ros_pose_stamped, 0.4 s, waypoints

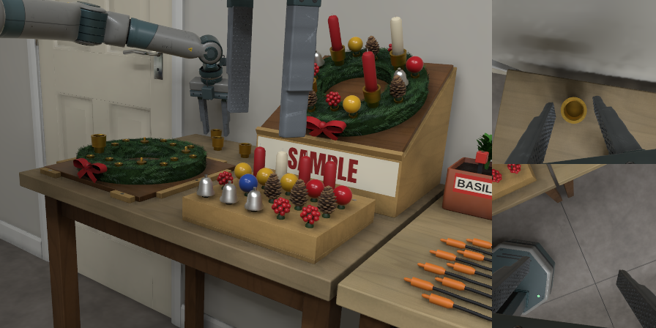R 456 -393 269, 0 0 -100, 0 -100 0, 128. L 756 586 36, 19 21 -96, 75 -66 0, 56. Base. Camera 230 -881 358, 38 89 -26, 92 -38 4
right_pose: {position: {x: 0.4565, y: -0.3927, z: 0.2689}, orientation: {x: -1.000, y: 0.000, z: 0.001, w: 0.001}}
right_gripper: {position: 0.1280}
left_pose: {position: {x: 0.7561, y: 0.5859, z: 0.0362}, orientation: {x: -0.902, y: -0.409, z: -0.129, w: 0.058}}
left_gripper: {position: 0.0559}
base: {forward: 0.0000, left: 0.0000, turn_left: 0.000}

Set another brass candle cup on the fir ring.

right_pose: {position: {x: 0.4564, y: -0.3929, z: 0.2689}, orientation: {x: -1.000, y: 0.000, z: 0.001, w: 0.000}}
left_pose: {position: {x: 0.7567, y: 0.5862, z: 0.0269}, orientation: {x: -0.901, y: -0.409, z: -0.130, w: 0.058}}
left_gripper: {position: 0.0159}
base: {forward: -0.0001, left: -0.0001, turn_left: 0.000}
